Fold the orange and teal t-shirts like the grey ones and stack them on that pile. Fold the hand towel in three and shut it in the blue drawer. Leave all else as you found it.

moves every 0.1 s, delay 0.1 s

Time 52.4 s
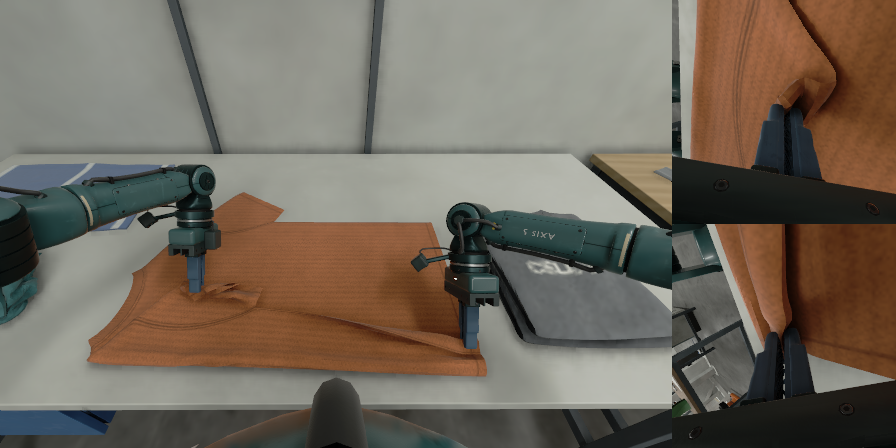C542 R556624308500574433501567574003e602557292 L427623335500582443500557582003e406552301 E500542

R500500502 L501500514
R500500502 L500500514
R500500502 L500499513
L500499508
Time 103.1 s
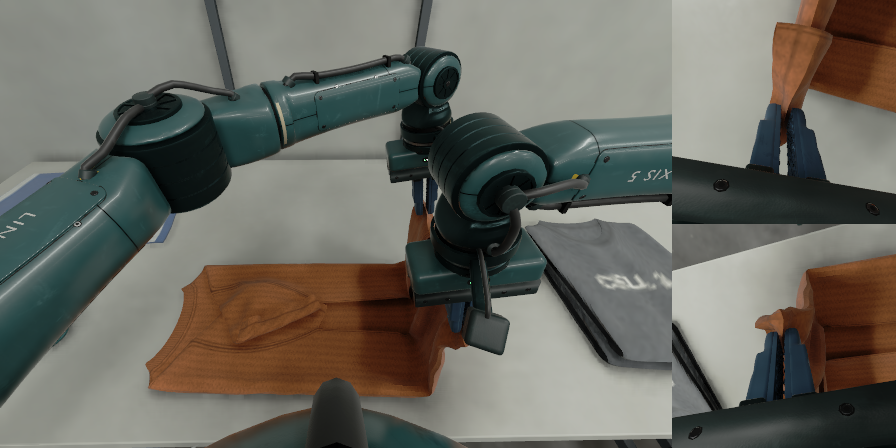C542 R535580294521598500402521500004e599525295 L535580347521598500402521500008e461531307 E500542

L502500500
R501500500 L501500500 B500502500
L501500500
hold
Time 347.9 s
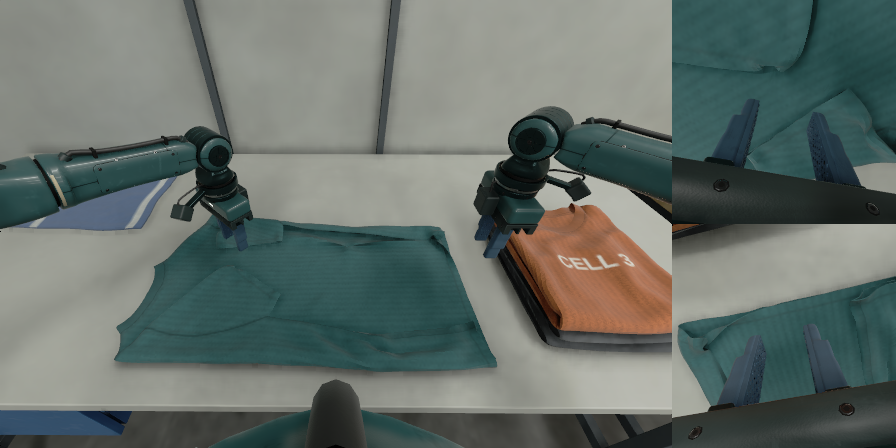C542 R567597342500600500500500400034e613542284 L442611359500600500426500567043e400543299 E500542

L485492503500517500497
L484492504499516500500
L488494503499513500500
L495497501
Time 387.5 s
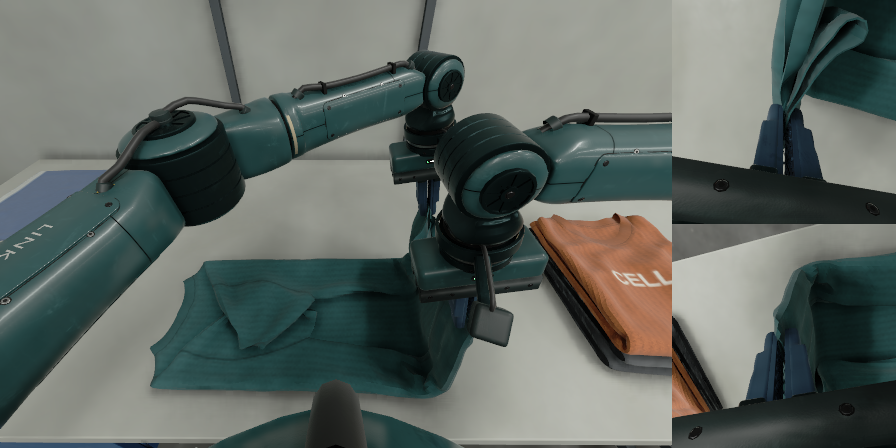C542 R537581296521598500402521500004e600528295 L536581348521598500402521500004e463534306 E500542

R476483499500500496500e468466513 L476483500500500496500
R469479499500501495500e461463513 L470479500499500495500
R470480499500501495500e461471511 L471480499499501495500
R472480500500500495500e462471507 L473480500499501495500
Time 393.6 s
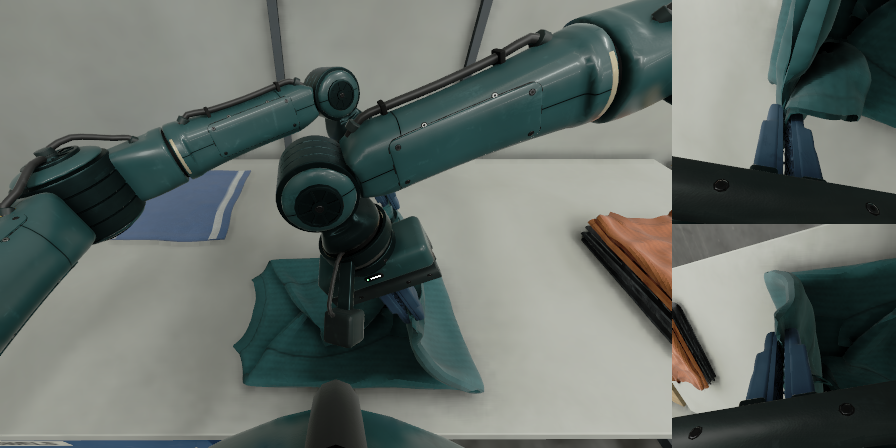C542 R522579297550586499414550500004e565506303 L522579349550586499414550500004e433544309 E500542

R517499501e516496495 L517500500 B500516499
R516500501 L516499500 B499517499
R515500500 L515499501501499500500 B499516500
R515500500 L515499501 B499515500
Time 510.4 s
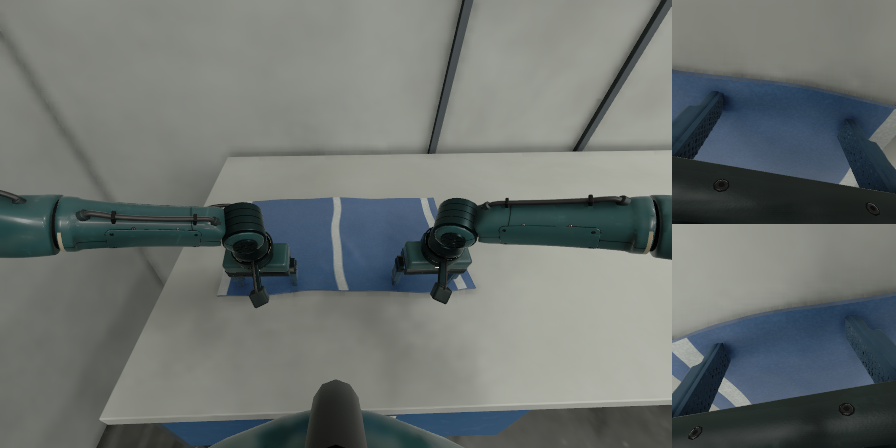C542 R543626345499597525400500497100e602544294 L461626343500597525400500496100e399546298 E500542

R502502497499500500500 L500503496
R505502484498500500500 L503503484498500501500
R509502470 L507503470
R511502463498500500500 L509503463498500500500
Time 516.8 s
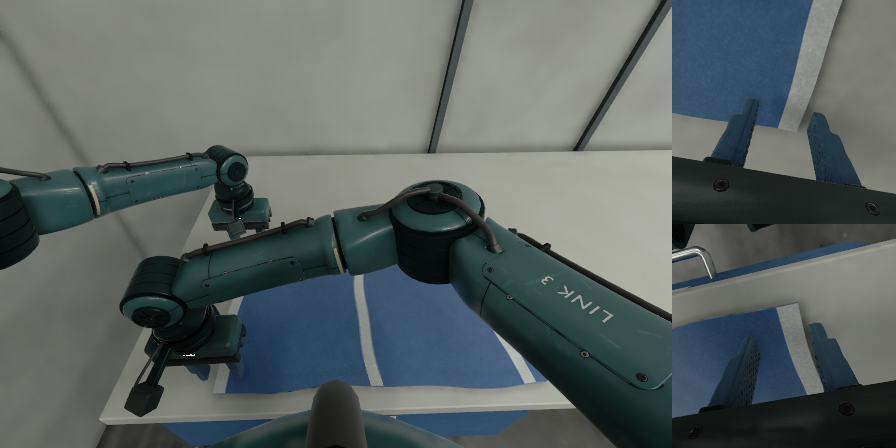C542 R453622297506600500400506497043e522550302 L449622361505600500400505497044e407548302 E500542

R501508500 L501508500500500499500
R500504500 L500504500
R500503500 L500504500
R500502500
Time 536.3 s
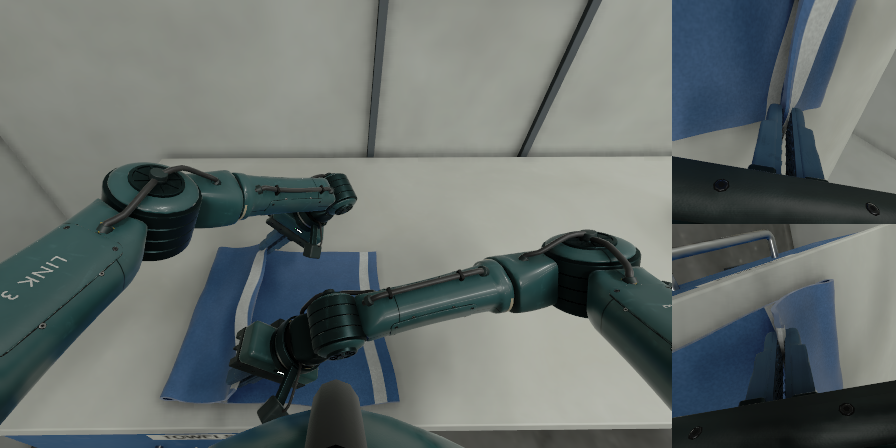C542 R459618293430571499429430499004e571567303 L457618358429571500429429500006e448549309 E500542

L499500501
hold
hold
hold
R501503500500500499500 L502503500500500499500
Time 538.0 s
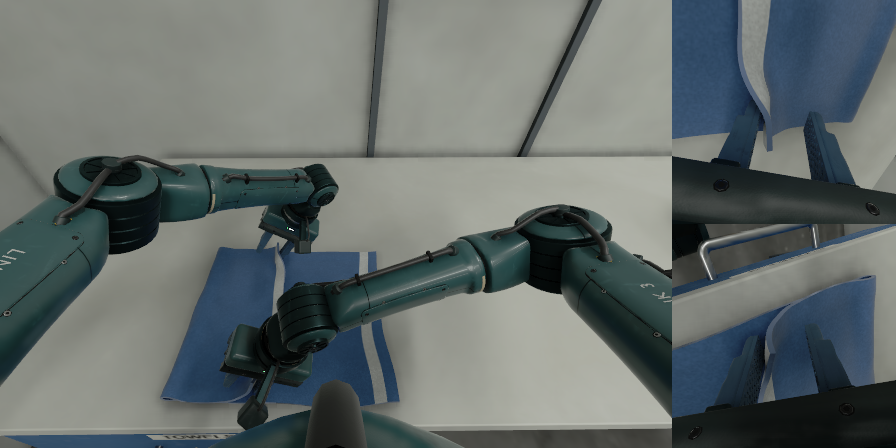C542 R461622293451587499413451500041e561560307 L459622358451587500413451500042e438547309 E500542

R501501500500500489500 L501502500500500489500
R501501500500500493500 L501501500500500493500
R500500500
hold
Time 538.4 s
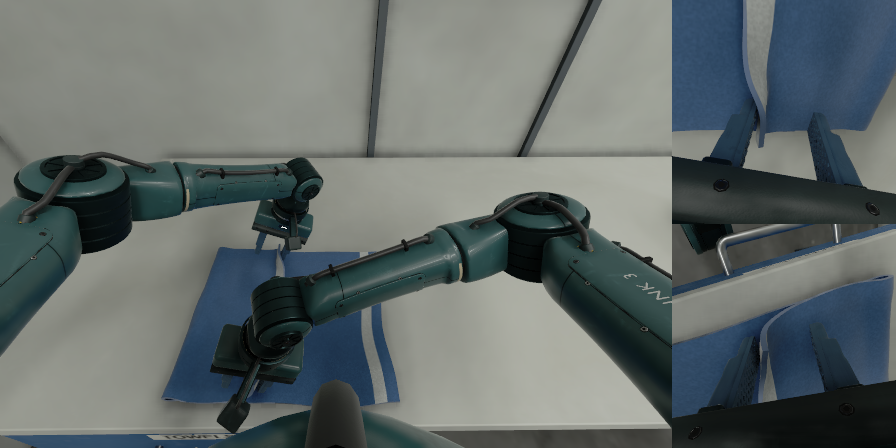C542 R462623293463593499407463500044e554557308 L459622358463593500407463500045e430546309 E500542

hold
hold
R510500500500500499500 L510501499500500499500
R520501500500500498500 L520501498500500498500
R525501500500500498500 L524501497500500498500
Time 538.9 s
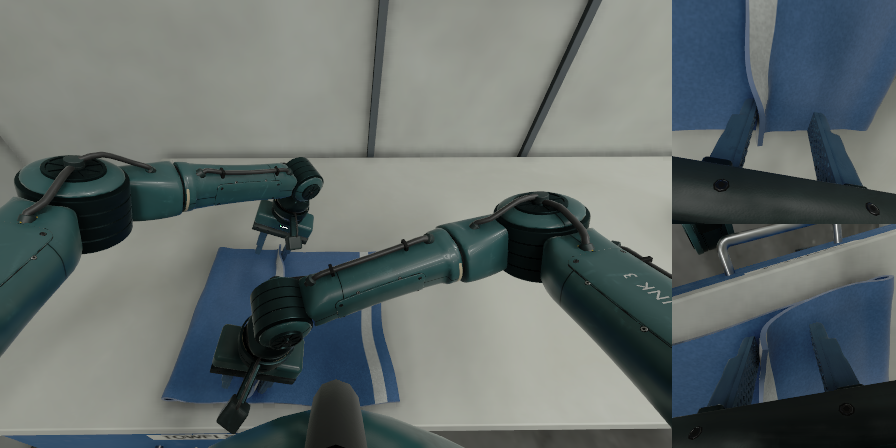C542 R463623293463593500407463500044e555557308 L461622358463593500407463500045e431546309 E500542

R524500500500500497500e519492501 L524500498500500498500
R524499501500500495500 L524498499500500496500
R525497501500500494500 L525496500500500494500e512497501
R526496499500500493500 L526496500500500493500
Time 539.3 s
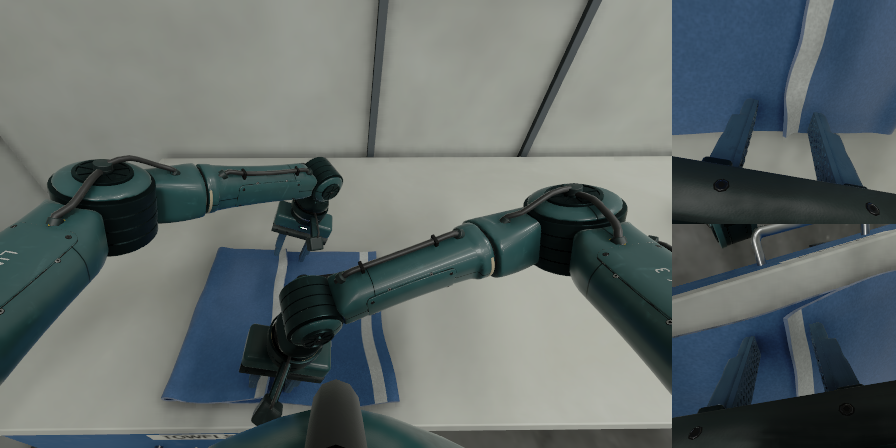C542 R473622293468595500405468500044e563554308 L471622357467594500406467500045e437548309 E500542

R528494500500500493500 L528495500500500493500
R532491500500500492500 L532492499499500492500
R537487501500499492500e521479498 L537487499500500492500
R540485500500499492500 L540485499500500492500
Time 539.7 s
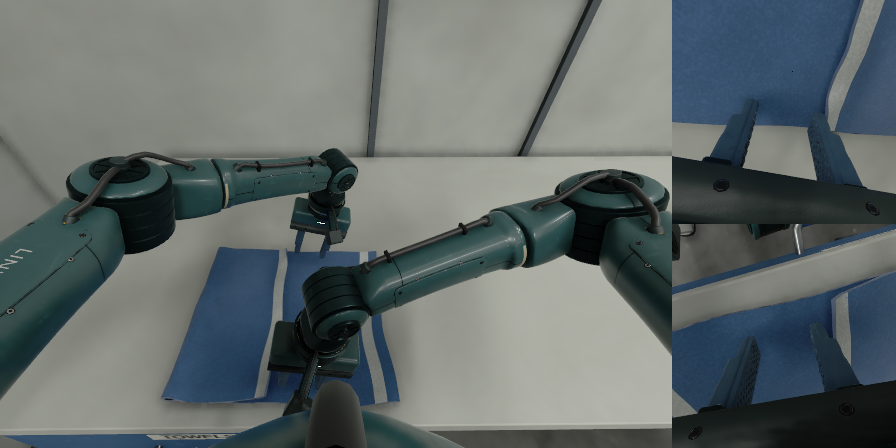C542 R486619293478597500403478500044e570549308 L484619357477597500403477499045e443547309 E500542

R541487500500500492500 L540486499500501492500
R539498500500500493500 L539497500500501493500
R538509501500500494500 L539509500500500495500
R538515500500500495500 L538515499500500496500
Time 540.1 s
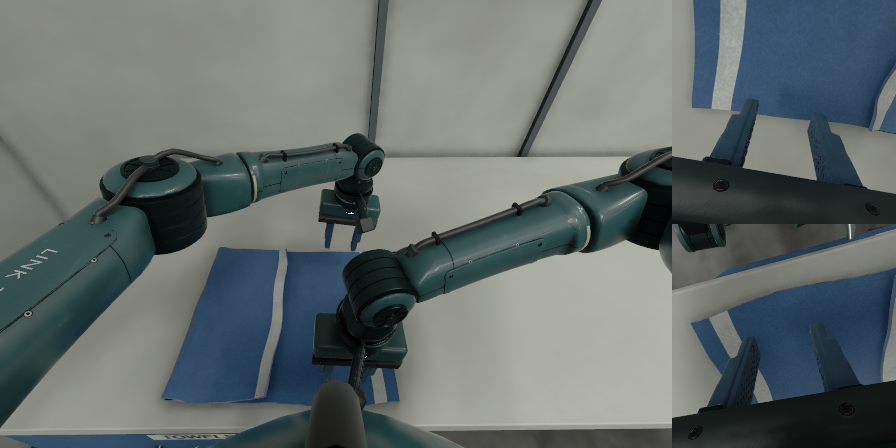C542 R503615293488599500401488499044e581542306 L501615358489599500401489500045e453547309 E500542

R535514500500500496500 L536514500501500496500
R521508500 L522508500
R507503500 L507503500500500499500
hold
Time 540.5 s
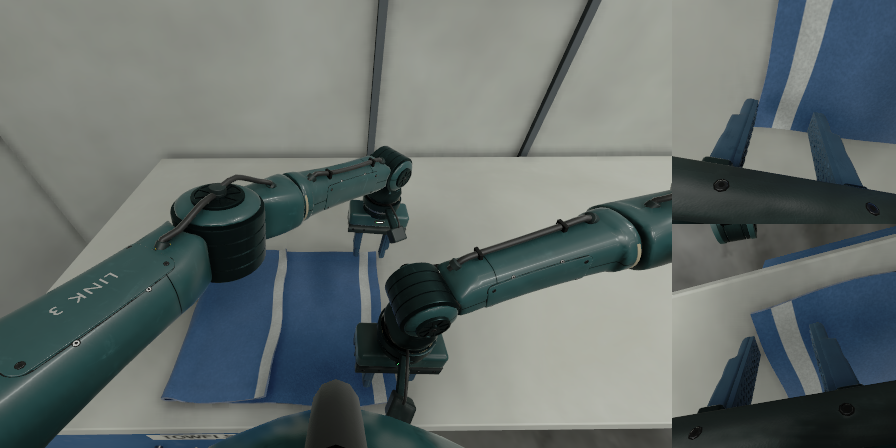C542 R516620293493600500400493499044e591543301 L514620357493600500400493500045e468551304 E500542

hold
L501500500
hold
hold
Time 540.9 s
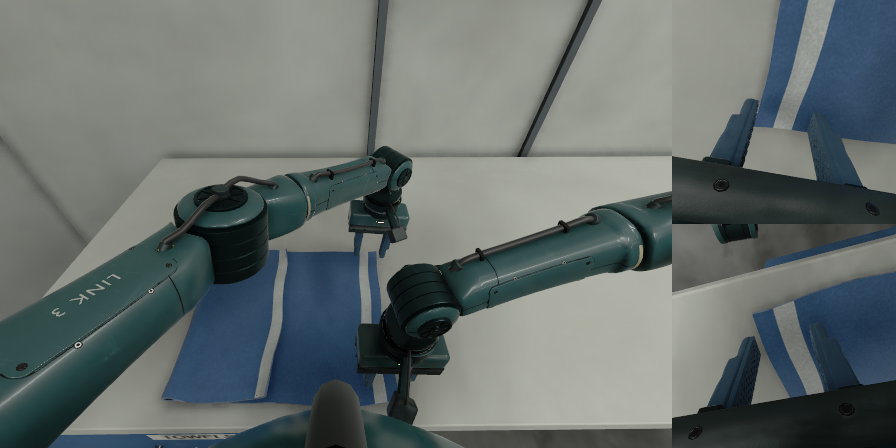C542 R517620293494600500400494499044e591543301 L515620358494600500400494500045e469551303 E500542

hold
hold
R503508500e499500500 L501508500
R506516500e502506498 L501516501
R505514501e502507498 L501515500
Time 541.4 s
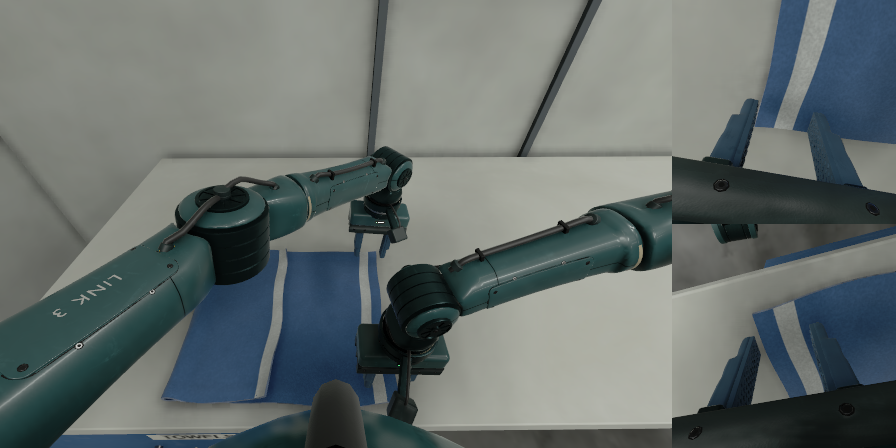C542 R517621293494600500400494499044e591543301 L515621358494600500400494500045e469552303 E500542

R502508500 L501508500
R500506499 L500506500
R499505500 L500505501
L500503500
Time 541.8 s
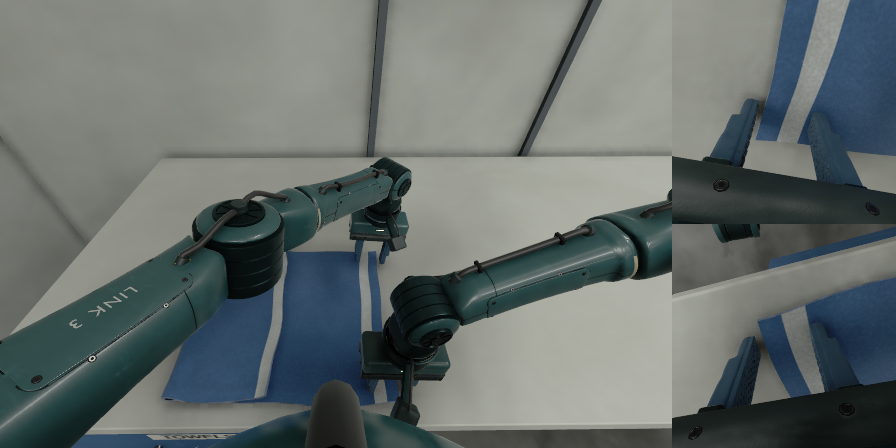C542 R518626293494600500400494499044e592545301 L515626358494600500400494500045e473554301 E500542

R500501500 L500501500
hold
hold
L500501500
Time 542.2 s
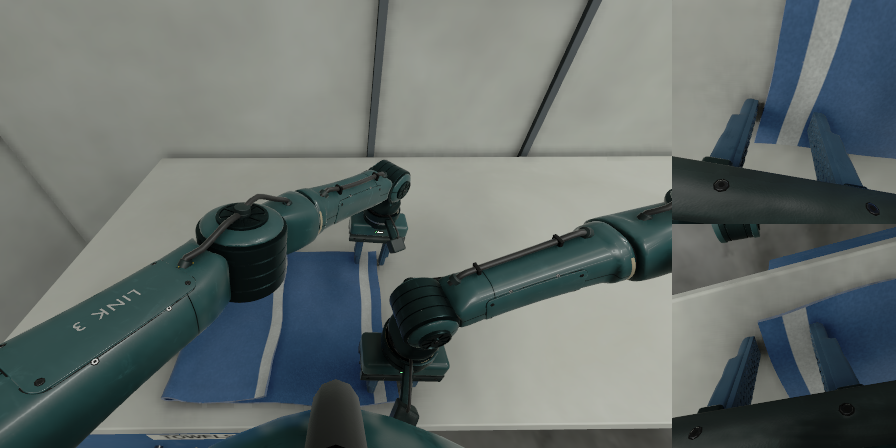C542 R518627293494600500400494499044e592546301 L515627358494600500400494500045e473555301 E500542

L500502500
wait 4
L500502500
hold
L500503500
hold
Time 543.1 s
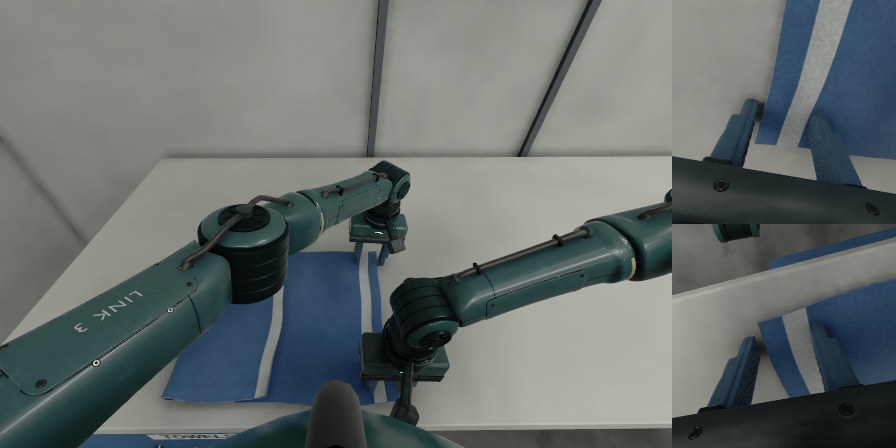C542 R518627293494600500400494499044e592546301 L515628358494600500400494500044e474555300 E500542

hold
R499501500500500500495 L499503500500500500495
R497501500500500500489 L498503500500500500489
R497501500 L497503500
R498501501499500499495 L495502500500500501491
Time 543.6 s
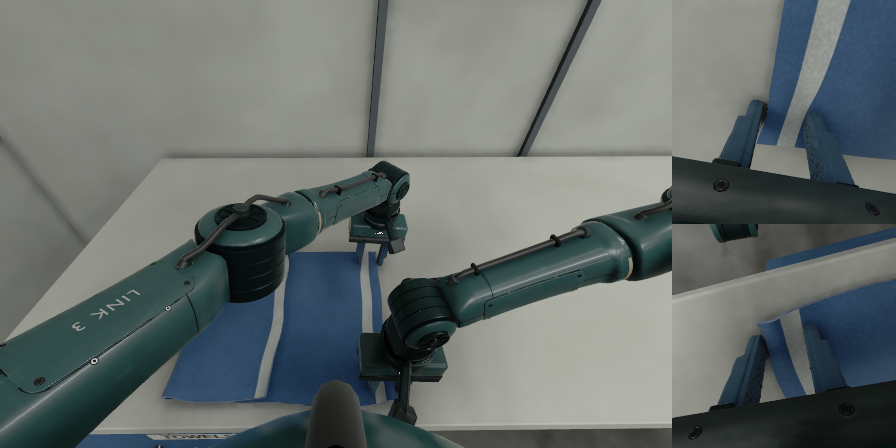C542 R517627293494600500400494499033e591546301 L515628358494600500400494500034e473555301 E500542

R497501501 L495502501
R497502501500500500495 L496502501500500500496
R497502500 L495502501
R497501500500500500495 L496503500500500500495
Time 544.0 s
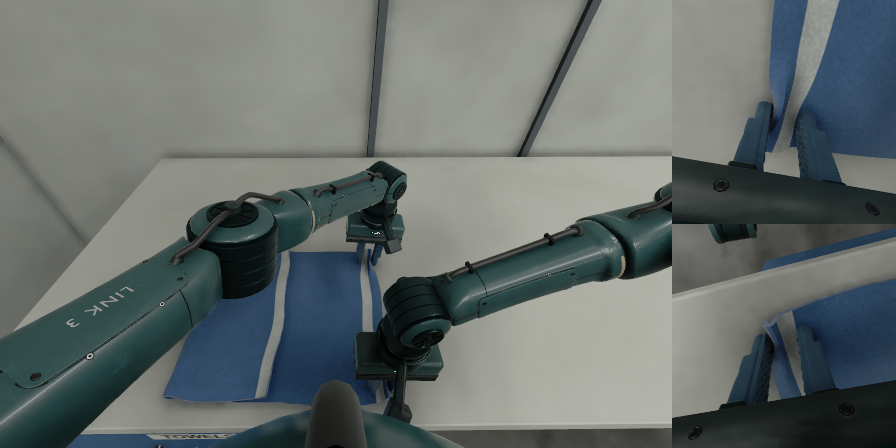C542 R516627294494600500400494499023e590546302 L513628358494600500400494500023e471555302 E500542

R497502500 L496503500
R497502500500501499495 L497503500500500500495
R497501500 L496503500
R498502500500500500495 L497503500500500500495
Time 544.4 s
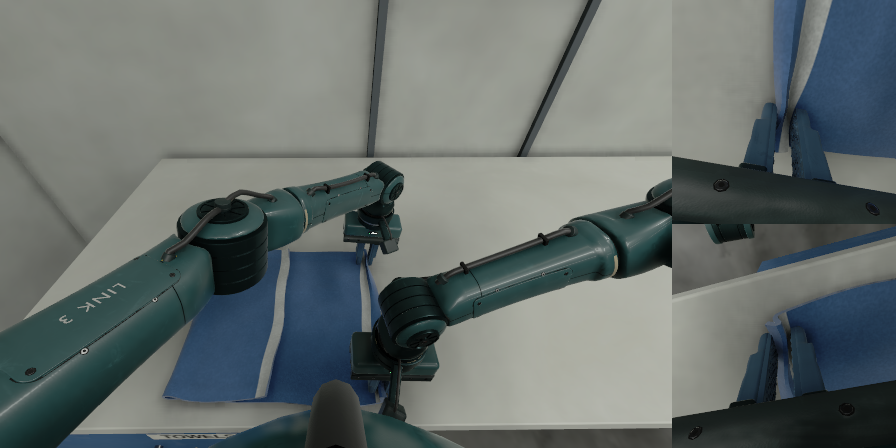C542 R515626294494600500400494500013e588546302 L512628358494600500400494500014e468555303 E500542

R497502500 L496503501
L496503500e497498503
R498502500
hold
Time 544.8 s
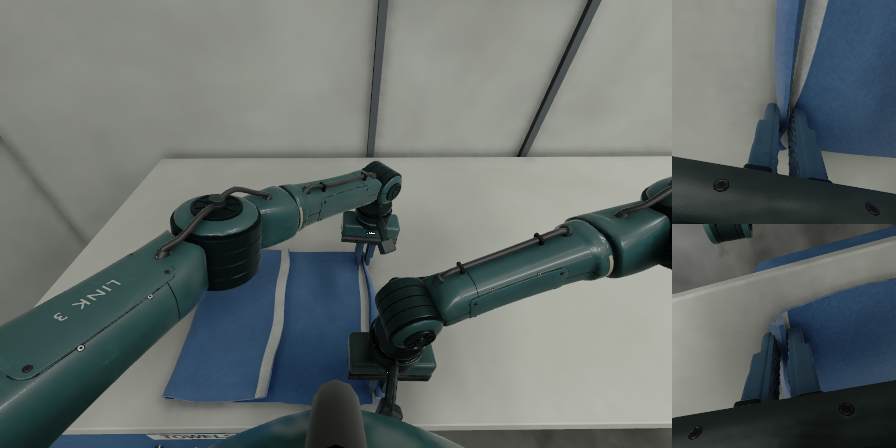C542 R514626294494600501400494500009e587547303 L511628358493600500400493500010e466555304 E500542

R500502500499500500496
L499503501500499500497
hold
R500503499
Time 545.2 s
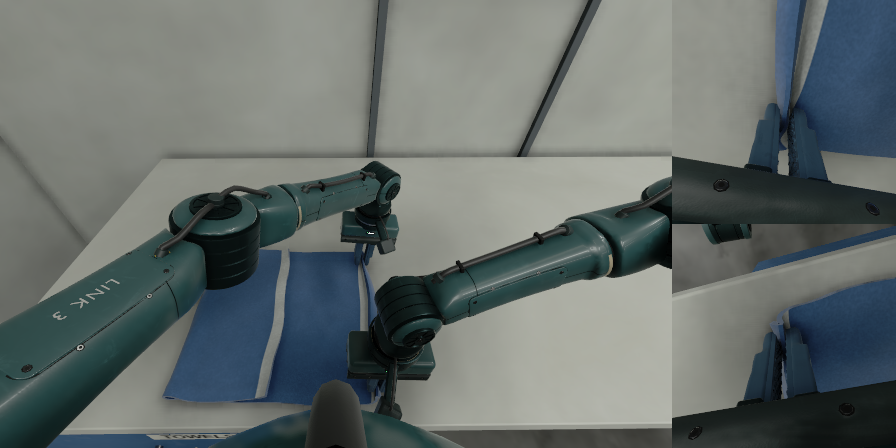C542 R514626294493600500400493500006e587547303 L511628358493600500400493499007e466554304 E500542

hold
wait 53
R497493499500500496500 L497492500500500496500
R493483499500500492500 L493480500499501493500
R485476500500500491500 L485473501500500491490
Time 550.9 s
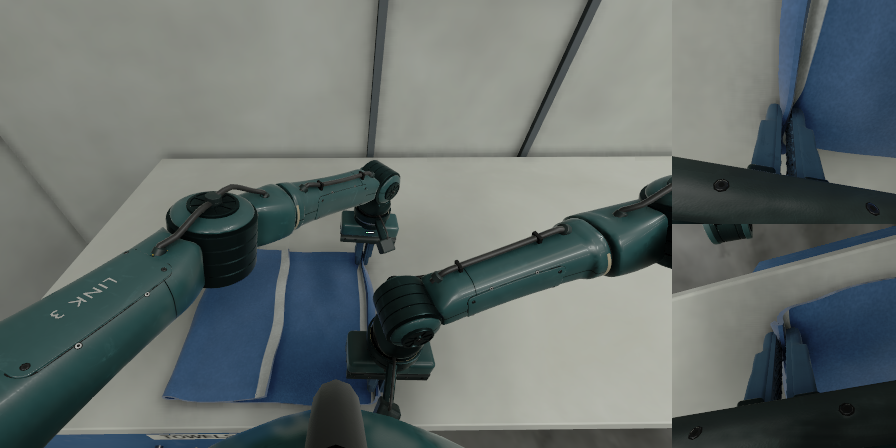C542 R513625293495600500400495500005e585546303 L510626358495600500400495499006e462553305 E500542

R481473500499500490500 L481472499500500490500
R479472499500500490500 L479472499499500490500
R478473500500500490490e459480509 L478473500499500490500e457488503
R475474500500500491500 L475474500499500491500e458487500
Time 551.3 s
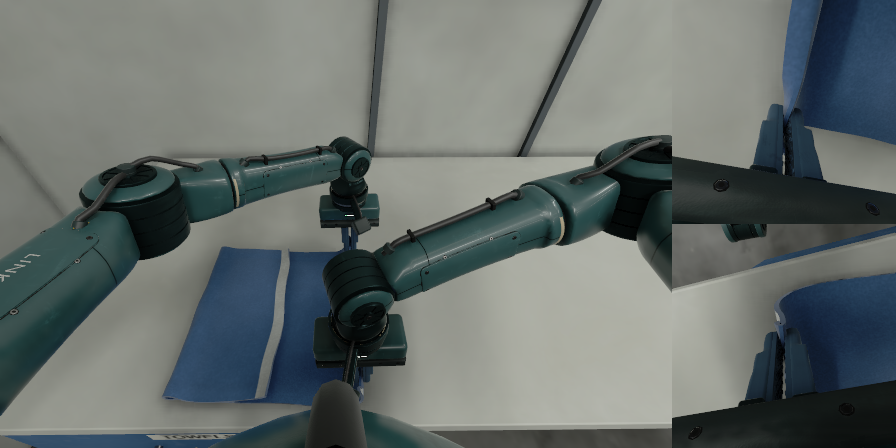C542 R506614293509600500400509500004e571539308 L503614358509600500400509500004e443548309 E500542

R471475500500500491500 L472475500500500491500
R470476500500499490500 L471476500499500490500
R470477500500499490500 L471477500499500490500
R472482500500500492500 L473482500499500492500
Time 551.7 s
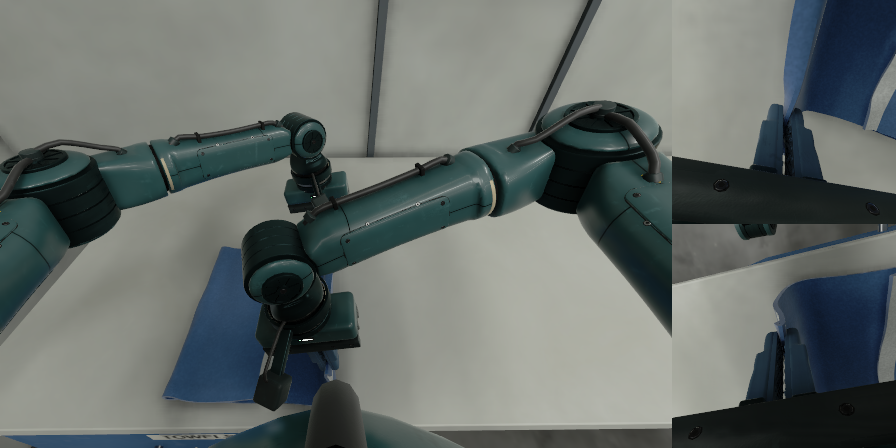C542 R494603293523597500403523500004e552533310 L492603358523597500403523500004e424544308 E500542

R475488499500500494500 L476488500500500493500
R477491500500500494500 L478492500500500494500
R479492500500500494500 L479493501500500495500
R487495500 L487495500499500497500
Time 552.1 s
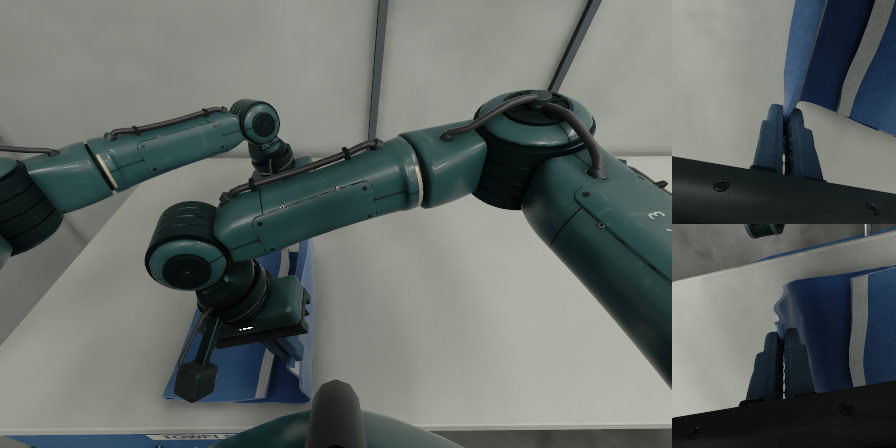C542 R482596293533594500406533499004e536530308 L481596358533594501406533500004e411544304 E500542

R496498500 L496498500
R500500500
hold
hold
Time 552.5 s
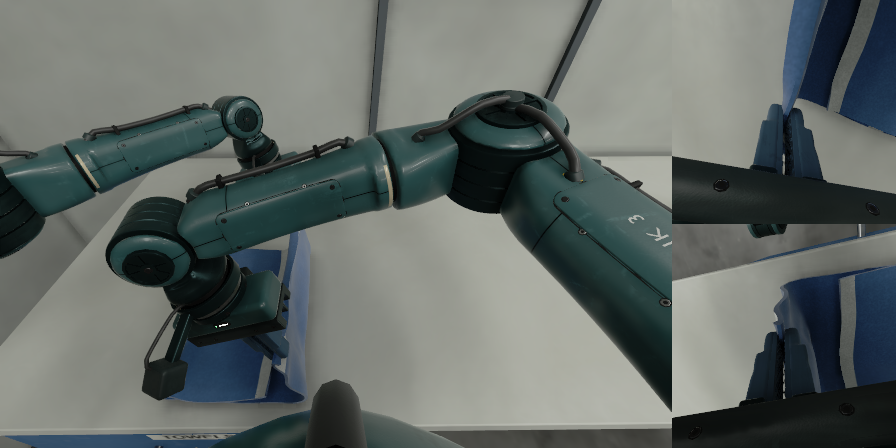C542 R479595293536593500407536499004e532530306 L477595358535594500406535499004e408544303 E500542

L500500500501500499500
L500500500
hold
hold
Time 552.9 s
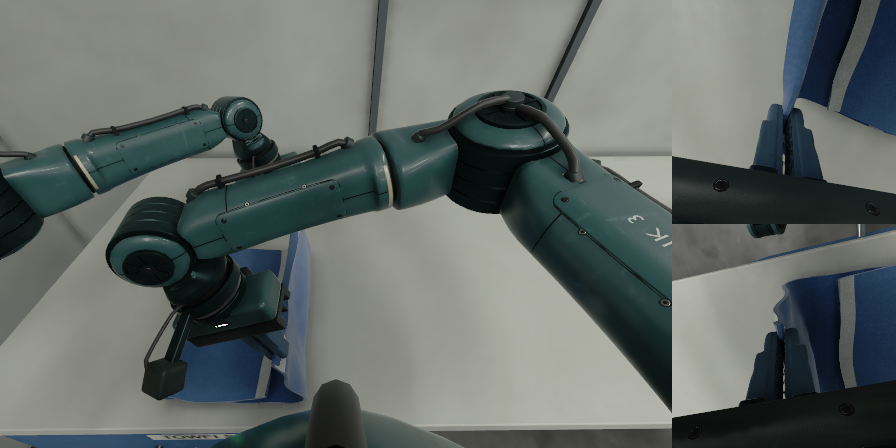C542 R479595293535593500407535499004e532530306 L477595358536593501407536500004e408544303 E500542

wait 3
R501500500 L501500500
R502500501 L502500500 B500502500
R503500501 L503500500 B500503500
R504500500 L504500501 B500504500
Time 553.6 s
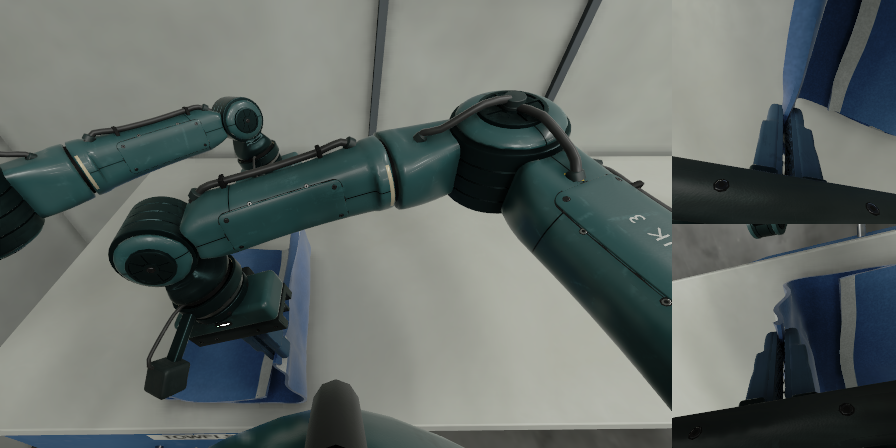C542 R479595293535594500406535499004e532530306 L478595358536593501407536500004e408545303 E500542

R505500500 L505500501 B500505500
R507500500 L507500500 B500506500
R508500500 L507500500 B499507500
R509500501 L509500500 B499509500
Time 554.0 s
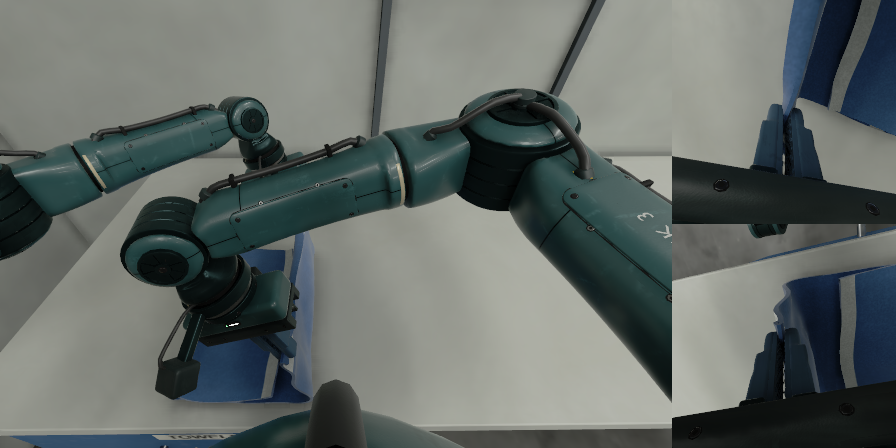C542 R482595293535594500406535499004e535530307 L480595358536593501407536500004e410545303 E500542

R509500500 L510500500 B500510500
R510500501 L510500501 B500510500
R511500501 L511501501e510497505 B500511500
R513500500 L513500500 B499512500
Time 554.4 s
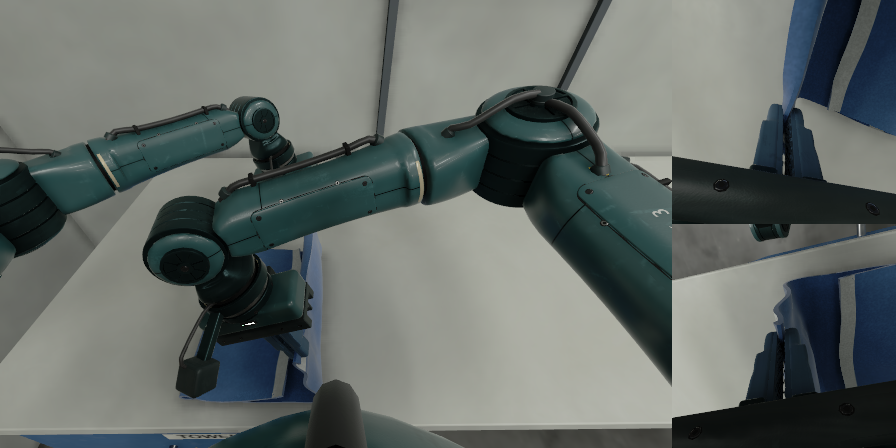C542 R486595293535594500406535499004e539529308 L484595358536593500407536500004e413545304 E500542

R513500500 L513499500 B499513500
R514500501e511495501 L513500501 B499514500
R515500501 L515500501 B500514500
R515500501 L515500500 B500515500
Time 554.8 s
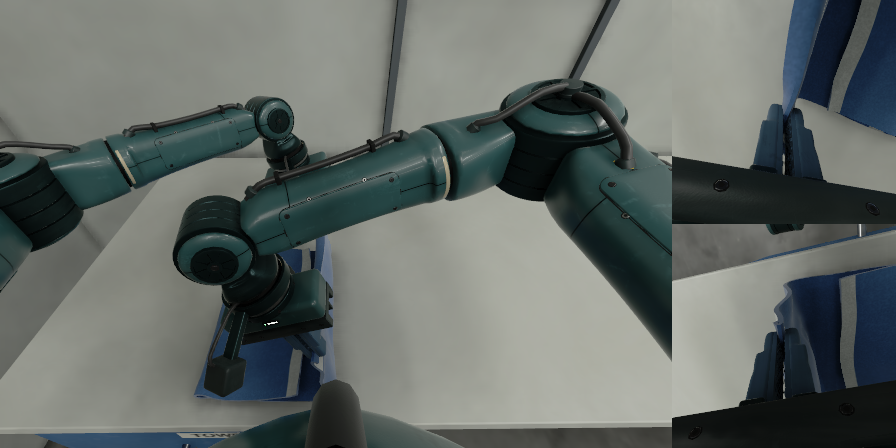C542 R492595294536593500407536499004e544528309 L490595358536593500407536500004e417544306 E500542

R515500501 L515499501 B500515500
R516500500 L516499501 B499516500
R516500500 L517500500 B499516501
R517500501 L517500500 B499517500
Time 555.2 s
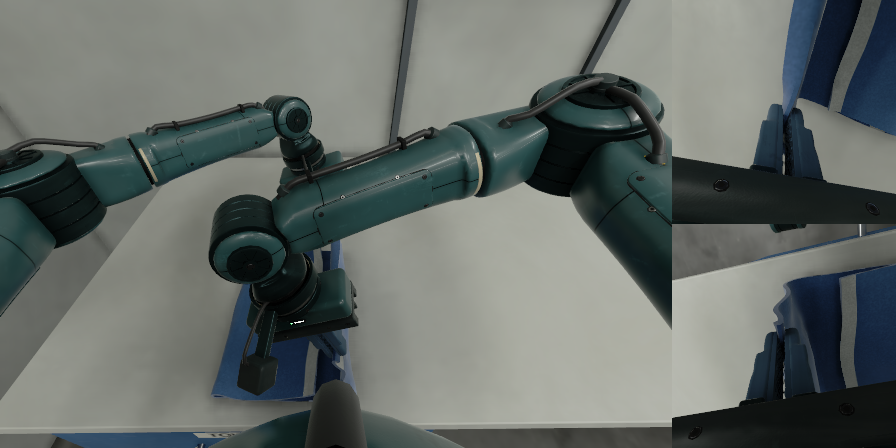C542 R499595294535594500406535499004e551528309 L497595358536593500407536500004e423544308 E500542

R517500501 L517500501 B499517500
R518500501 L517500501 B499517500
R517500500 L517500500 B500517500
R517500501 L518500500 B500517500
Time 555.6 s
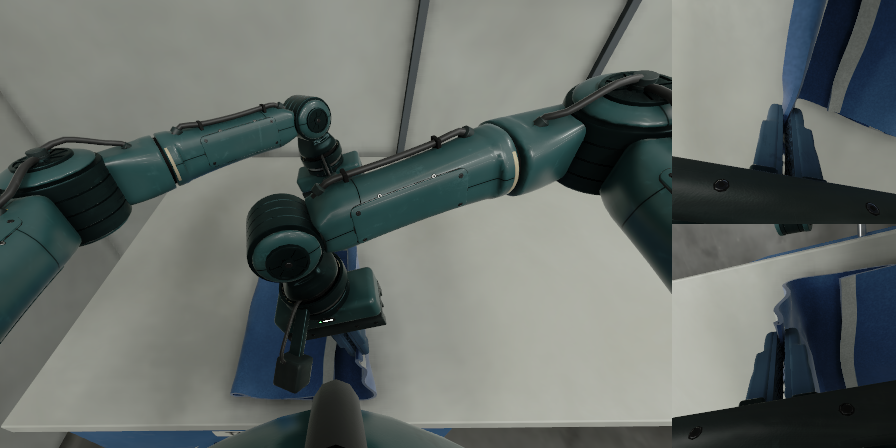C542 R506595294535594500406535499004e558527309 L504595359536593500407536500004e430544309 E500542

R517500501 L518500501e518496503 B499518500
R518500501 L517500501 B499517500
R517499500501500499500 L516499500 B499517500
R517500501 L517500500 B500516500
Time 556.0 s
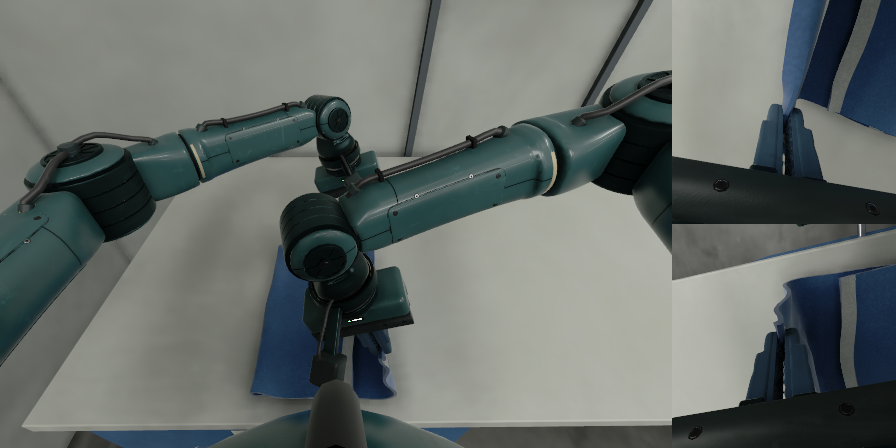C542 R514595295535594500406535499004e566527309 L512595359536593500407536500004e437543310 E500542

R516500501 L517500501 B500516500
R516500501 L516500501 B499516500
R515500500 L515500500 B499516501
R514500500 L514499500 B499515501
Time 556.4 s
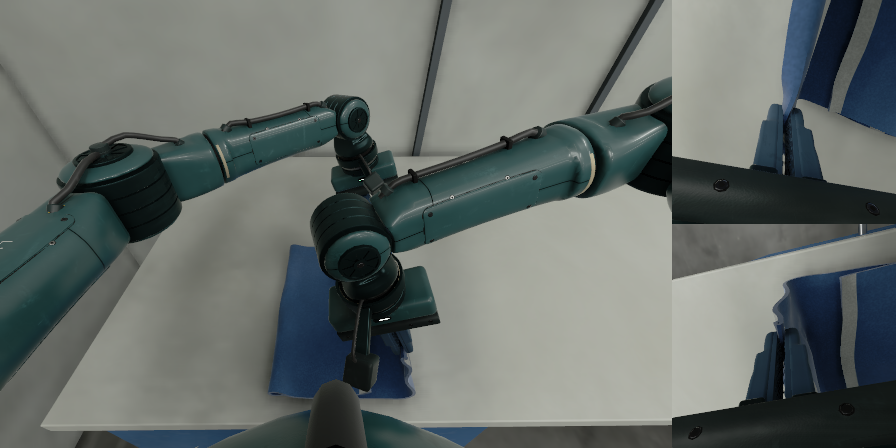C542 R521595295536593500407536500004e573526307 L519595359536593500407536499004e444543310 E500542

R514500501 L514500501 B500514500
R514500501 L514500501 B500513499
R512500500 L513500500 B500512500
R511500500 L511500500 B499511500
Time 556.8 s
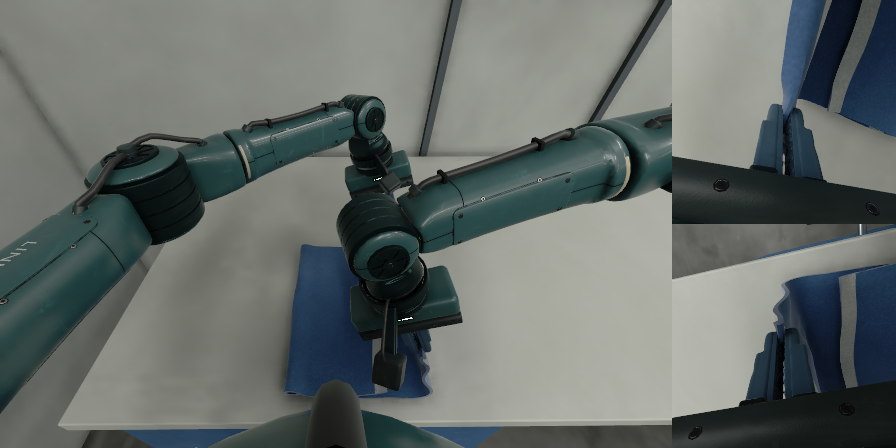C542 R526595295536593500407536500004e579526306 L525595360536593500407536499004e450543309 E500542

R511499501 L510500501 B499510500
R510500501 L510499500 B500510500
R509500500 L509499500 B500509500
R507500500 L507500501 B500508500
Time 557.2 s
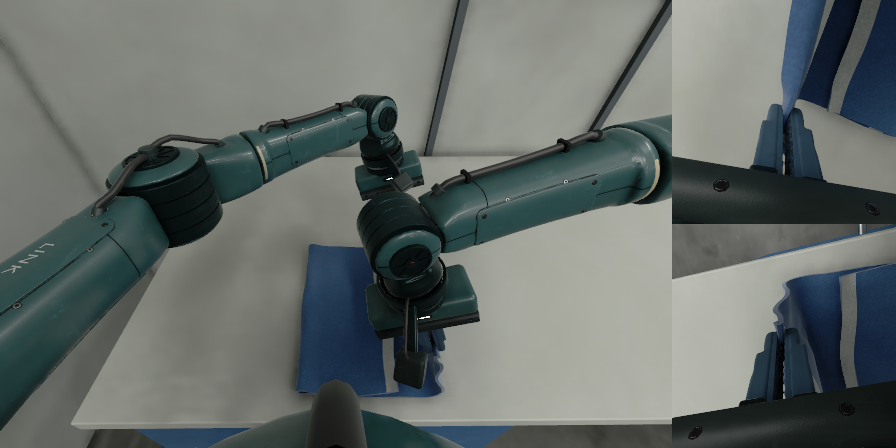C542 R531595295536593500407536500004e584526304 L529595360536593500407536500004e455543308 E500542

R507500500e506496497 L507500500 B499507500
R506500500 L507500500 B500505500
R504500500 L504500500 B500504500
R503500501 L503500501 B500503500
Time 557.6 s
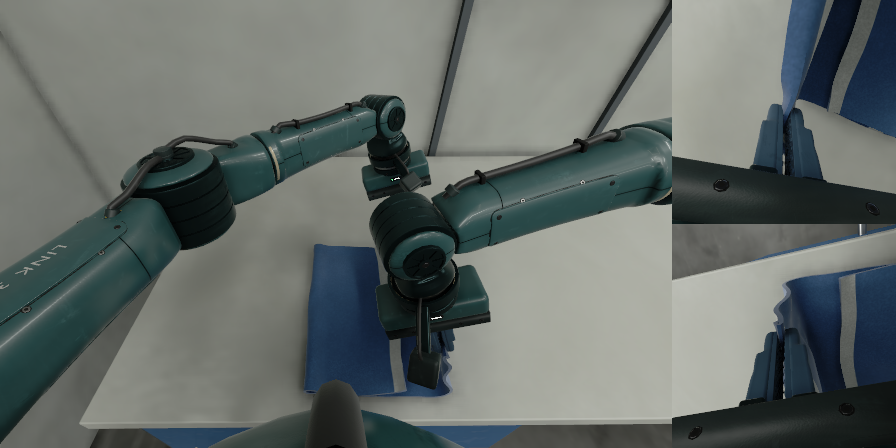C542 R534595295536593500407536500004e586525302 L532595360536593500407536499004e459543308 E500542

R502500500 L502500500 B500502500
hold
R501500500
hold
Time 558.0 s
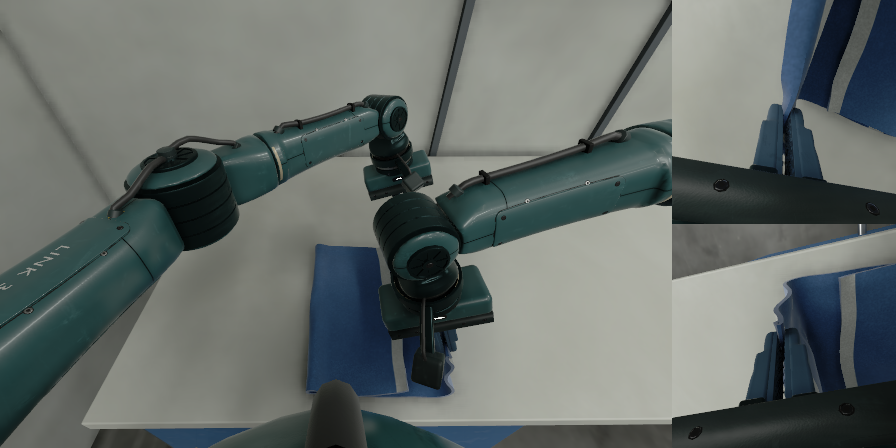C542 R534595295536593500407536500004e587525302 L532595360536593500407536499004e460543307 E500542

hold
hold
R490502499500500497500 L491502500500500497500
R481504499500500494500 L482504499500500494500
R476504499500500492500 L477505499500501492500
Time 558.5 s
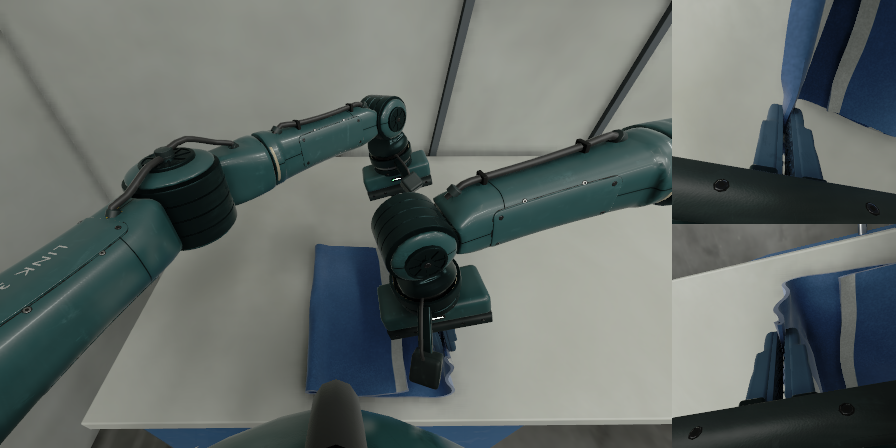C542 R533595295537593500407537500004e584525303 L531595360537593500407537500004e457544308 E500542

R477504499500500493500 L478505499499501492500
R478505498500500493500e459495508 L480504499499501492500
R478505499500500493500e457490505 L480505499499500493500
R479507499500500493500e462498504 L480508499500500493500
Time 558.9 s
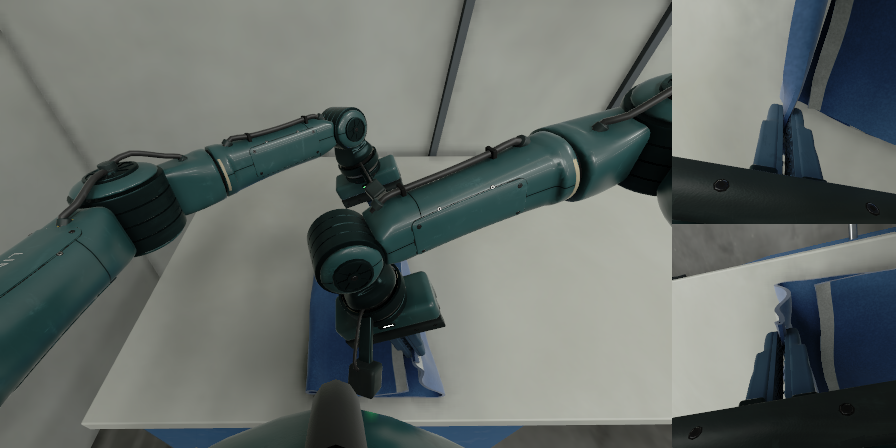C542 R523597295547588500412547500004e567525308 L522597359547588500412547500004e441549309 E500542

R481511500500500493500e465507503 L482511499500501492500
R482514500500500493500e467511502 L483513500500501492500
R481514500500500493500 L482514501499500493500
R481513500500500493500 L482513500499500493500
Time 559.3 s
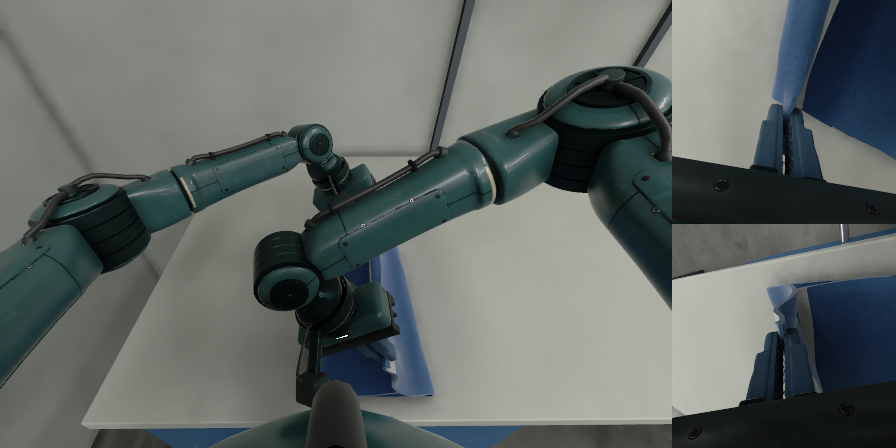C542 R514602295556583500417556500004e551527309 L513602359556583500417556501004e429555307 E500542

R482513500500500493500 L482514500500500493500
R481515500500500494500 L482516500500500493500
R481518500500500494500 L482518500500500493500
R482520499500500494500 L482520500500500494500
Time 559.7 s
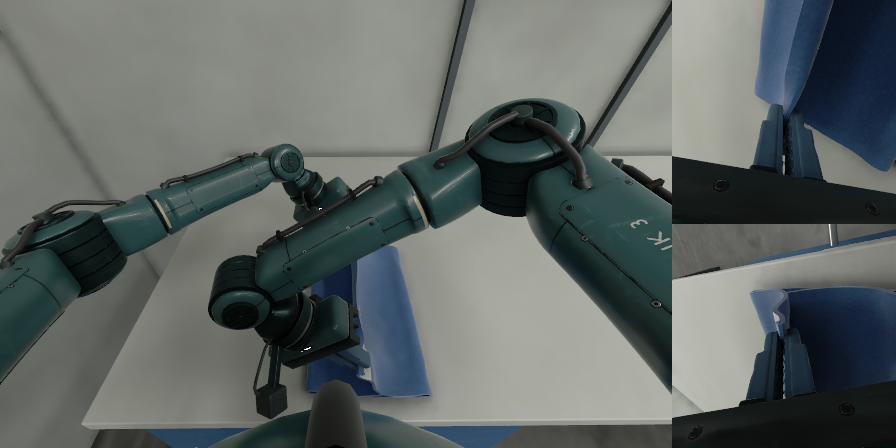C542 R506608295564577499423564500004e537533308 L505608359564577500423564500004e421562304 E500542

R483518499501500495500 L484518500500500494500
R489511500501499497500 L490512500
L496504500
R501500500500500500500
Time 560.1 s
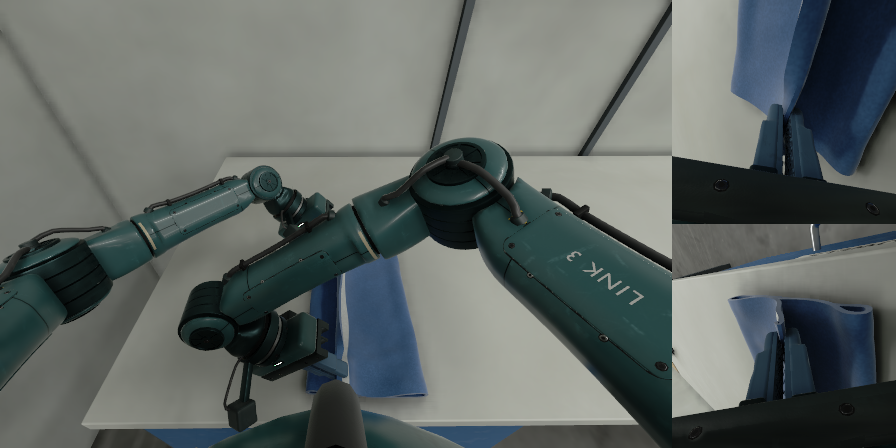C542 R500615294569572500428569500004e527540305 L499615359570572500428570500004e416568300 E500542

R501500500
hold
L500500500
hold
R499501500 L500501500
R496504500500500501500 L497504500
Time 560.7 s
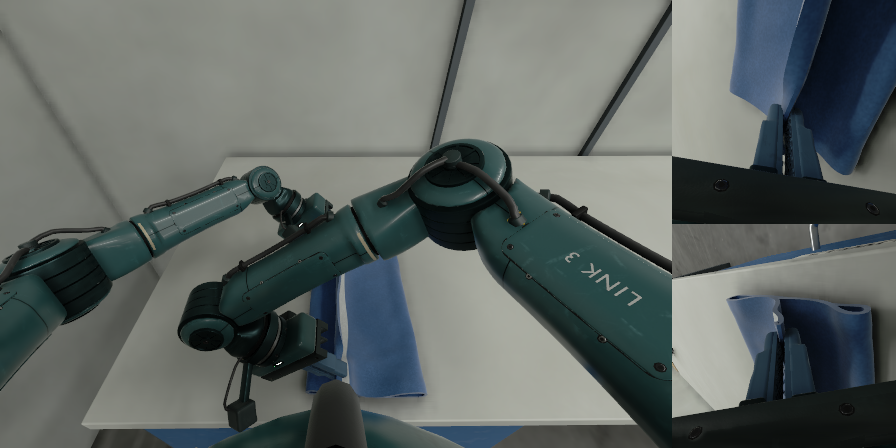C542 R500615295569572500428569500004e527540305 L499615359569572500428569500004e416568300 E500542

R494508500 L493508500500500501500
R492510500500500502500 L491510500500500502500e498499501
R492510500500500503510 L493510500499500503510
R495506500500500504506 L495506501500500505506
